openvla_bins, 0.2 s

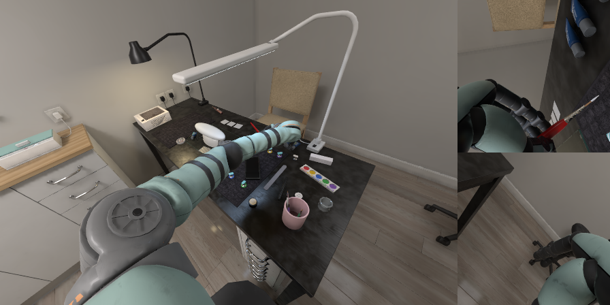R 474 291 265, 12 74 66, 71 -53 46, 81, tips 13 -10 103, 18 89 104, 3 90 105. L 173 -90 784, -61 31 73, -34 73 -59, 5, tips 13 -29 105, 21 -45 106, 6 -48 106. Base. Head 46 35. Camera 586, -12 -74 -66

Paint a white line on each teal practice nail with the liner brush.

128 128 128 128 128 128 255 128 128 128 128 128 128 128 128 128 127 126 131 126 133 139 0 128 128 128 128 128 128 128 128 128 128 128 128 128 128
